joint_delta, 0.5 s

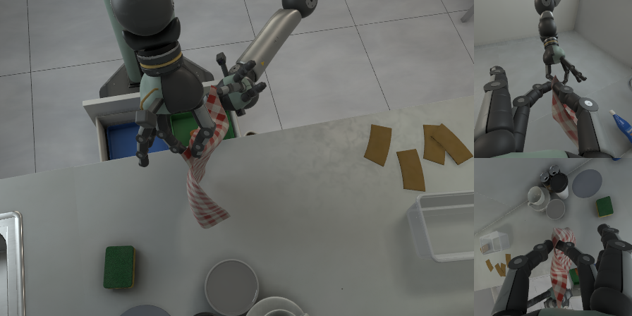R joints 142 -5 -129 73 -46 31 -72, 682 67 1201, 53 14 -84, -26 -91 -31, 0, tips 0 -8 146, 23 77 145, 0 8 148, -23 87 142. L joints 20 42 -57 106 55 39 94, 536 144 1110, 41 -39 82, 5 -89 -45, 0, tips 0 9 146, 23 -83 143, 0 -7 148, -23 -86 142. Torso joints 685. Base. Camera 927 49 1786, -34 14 -93, 21 98 7

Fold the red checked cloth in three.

R411440531404496453170501t500515493i500501500m500477488r500503498 L429541511677500308557500t500483492i500495496m500525487r500497498 B500500500
